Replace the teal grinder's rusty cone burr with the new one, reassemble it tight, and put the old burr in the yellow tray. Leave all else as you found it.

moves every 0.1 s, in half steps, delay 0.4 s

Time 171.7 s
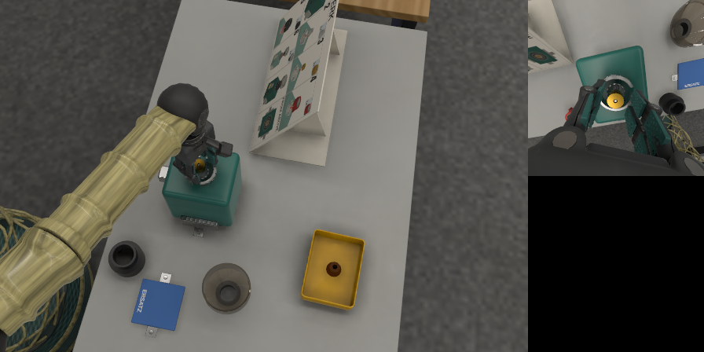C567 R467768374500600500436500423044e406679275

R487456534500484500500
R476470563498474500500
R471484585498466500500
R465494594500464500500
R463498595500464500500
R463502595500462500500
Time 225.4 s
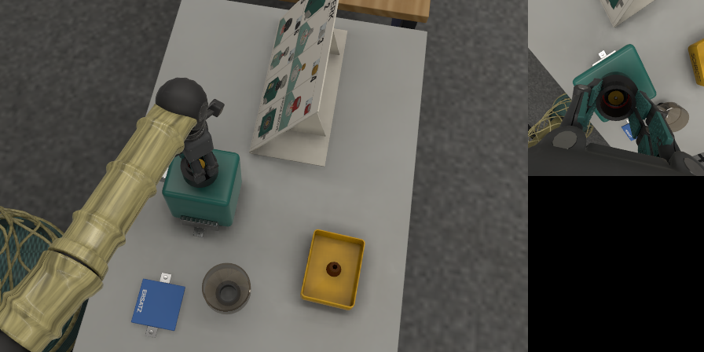C567 R467765374501600499544499410055e412690269

R498500500502610500500
R498500500502610500500
R498500500500612500500
R498500500500596500500
R498500500500552500500
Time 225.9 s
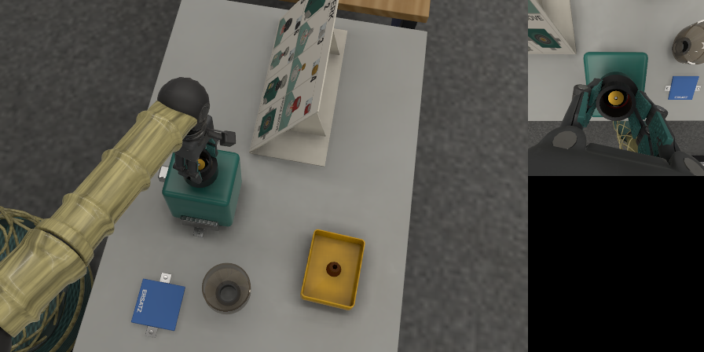C567 R467765374499600499445499416055e407680274

hold
hold
R500500500500500500500
hold
hold
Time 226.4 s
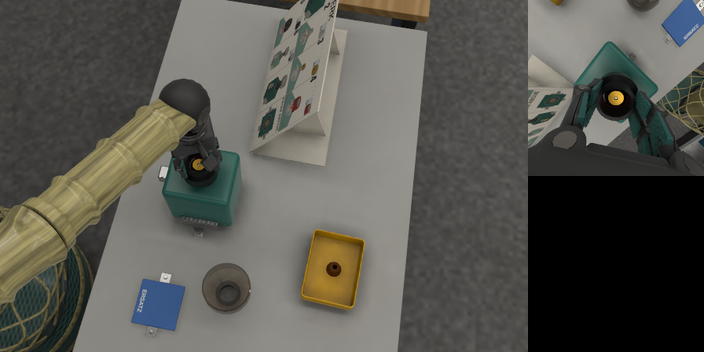C567 R467765374499600500403499476055e401671280

hold
R500500500500500500500
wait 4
R500500500500500500513
hold
hold
hold
R500500502500478500500
R498500500500434498500
R498500498500402498500
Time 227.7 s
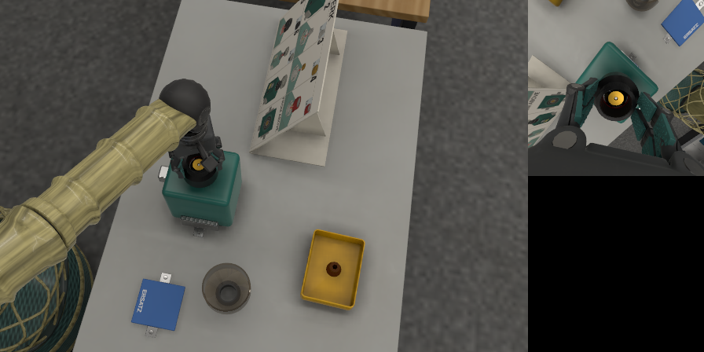C567 R467765374499600500403499477068e401671281

R500500498500390500500
R500500500498388500500
R500500502498388500500
R498500502500388500500
R500500500500390500500
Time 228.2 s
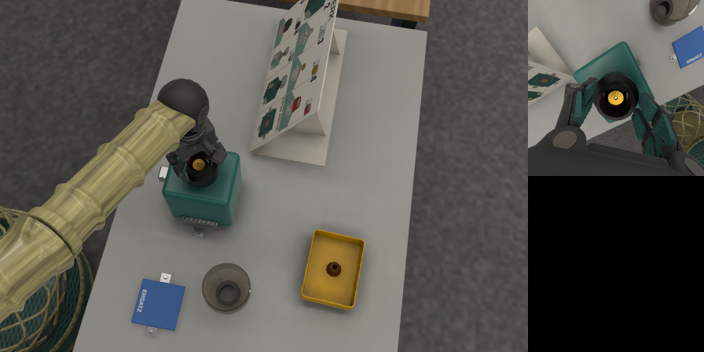C567 R467765374500600500421499439068e404675276

R500502498500390498500
R500502500500392498500
R500500500500392500500
R500498502500394500500
R500500502498394500500
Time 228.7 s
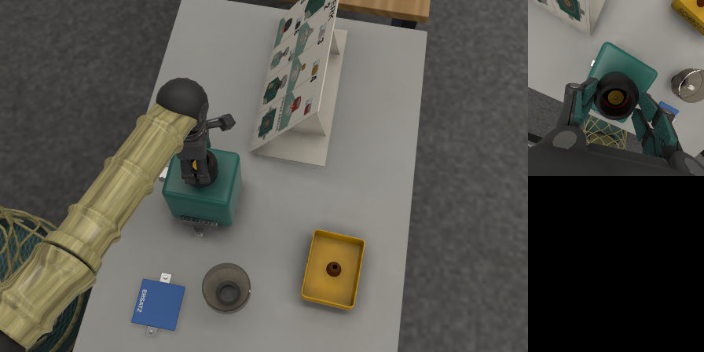C567 R467765374500600499513499401068e411687270

R500500502498394500500
R500502500500394500500
R500500500500394500500
R500500500500394500500
R500500502500394500500
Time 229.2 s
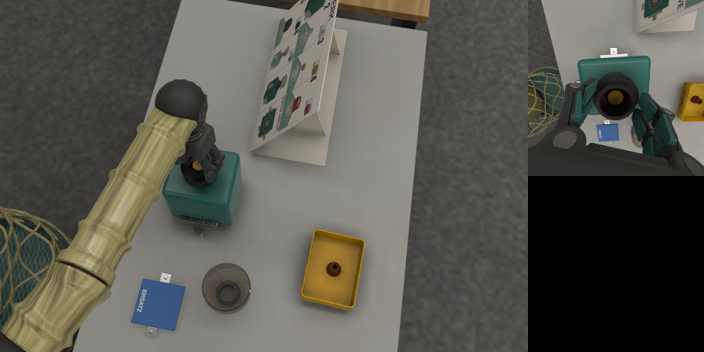C567 R467765374501600500591499458068e415697266

R500502500500394500500
R500500500500394498500
R500500502498394498500
R498500502498394500500e510532500
R500502502500394500500
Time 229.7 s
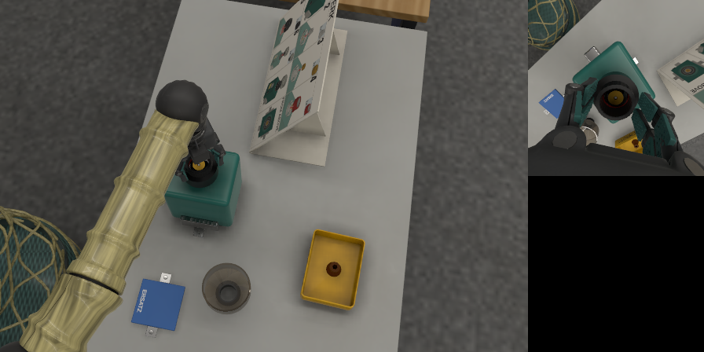C567 R467765374500600501585499553068e418706263

R500502500500394500500
R500500500500394498500
R498498502498420498500
R500500502498464500500
hold
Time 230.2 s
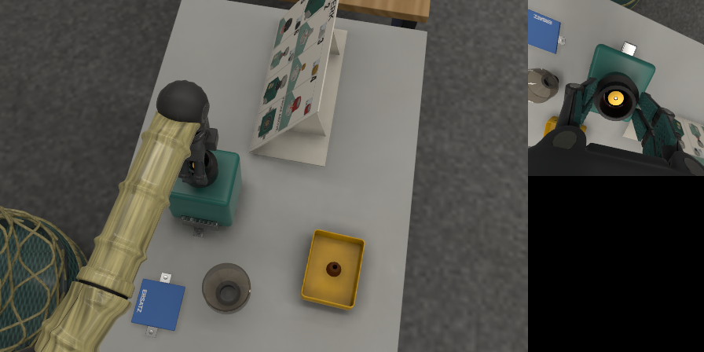C567 R467765374500600501503499600068e421714262

hold
R498500500500500500476
hold
hold
hold
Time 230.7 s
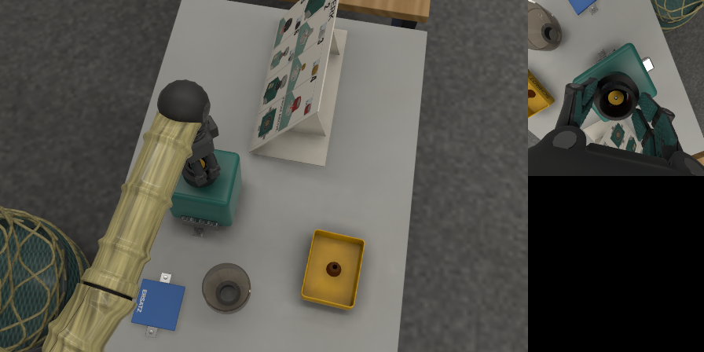C567 R467765374499600500449499586068e422717263

hold
R500500500500528500500
R500500500500570500500
R500500500502598500500
R500500500502604500500e494480499
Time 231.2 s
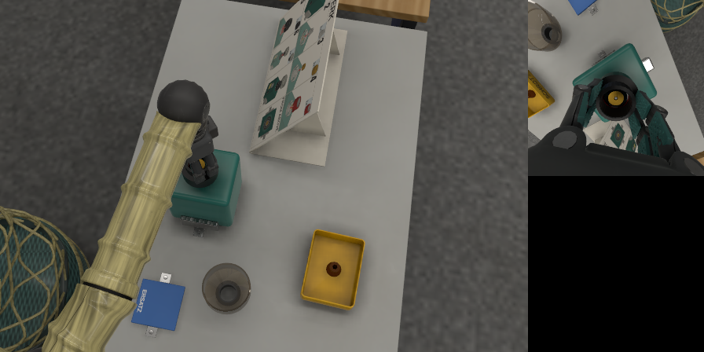C567 R467765374499600500449499586055e422717263

R500500500502606500500
R500500500502606500500
R500500500502604500500
R500500500502604500500
R500500500502606500500
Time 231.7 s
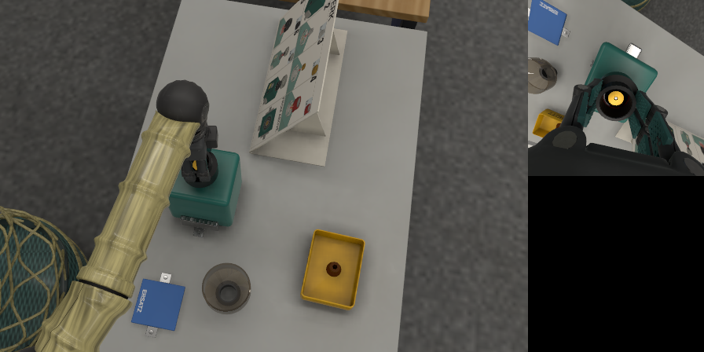C567 R467765374500600500509500600055e421713263

R500500500502606500500e491476503
R500500500502606500500
R500500500502604500500
R500500500502604500500
R500500500502606500500
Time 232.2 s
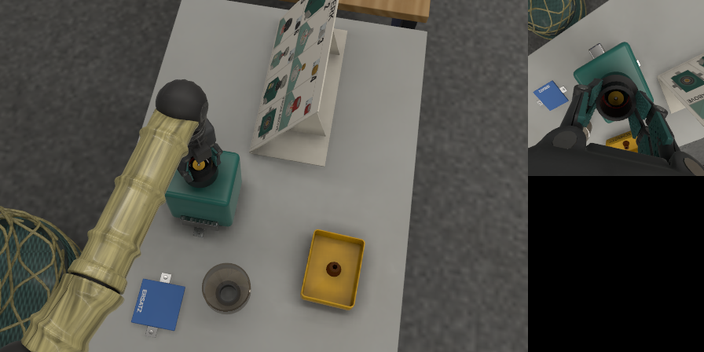C567 R467765374501600500588500548055e418705264

R500500500500606500500
R500500500500604500500
R500500500500604500500
R500500500500604500500
R500500500502590500500
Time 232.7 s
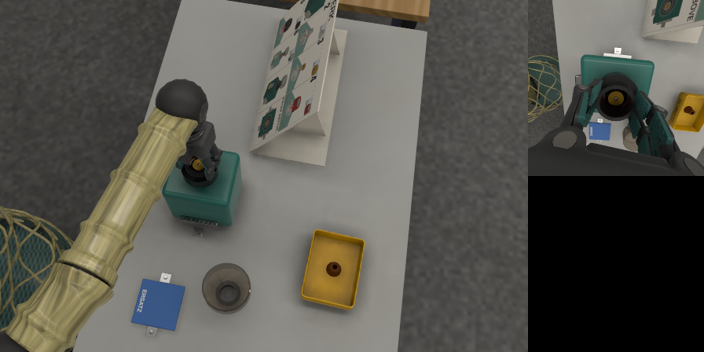C567 R467765374501600500588499453055e415697266

R500498500502566500500
R500498500502550500500
R500498500502546500500
R500498500502546500500
R500498500502546500500
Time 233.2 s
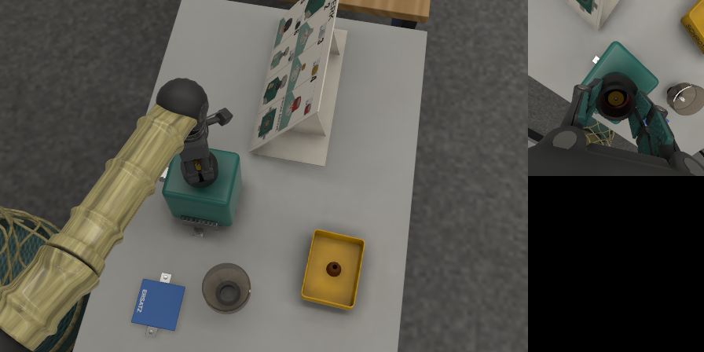C567 R467765374500600499515499401055e411687270

R500498500502536500500
R498498500
hold
R498498500498510500500
hold
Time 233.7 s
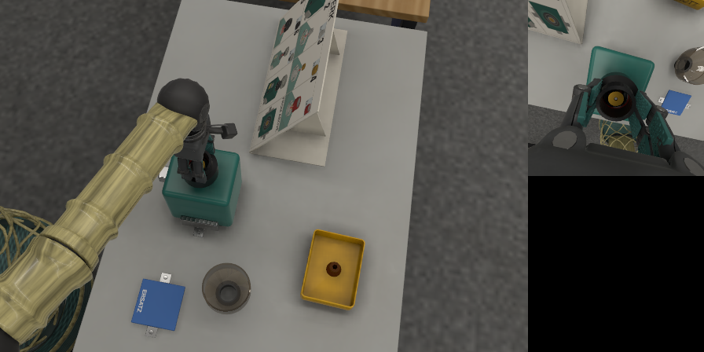C567 R467765374500600499474499403055e409683272

R498498500498510500534
hold
hold
R500500500
hold
hold
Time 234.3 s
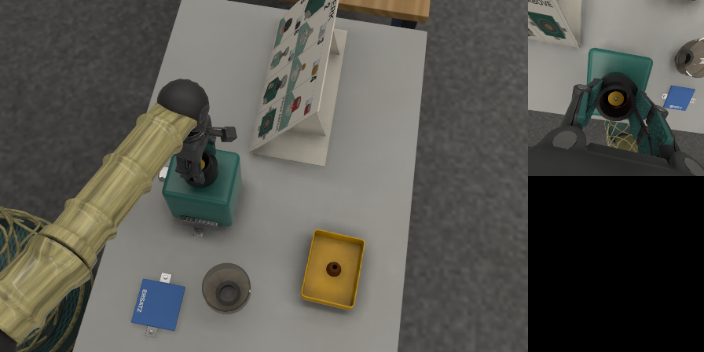C567 R467765374500600500469499405056e408682272

hold
R500476502
R499452496500498498500
R496446473498494490500e478474472
R494458445493490479522
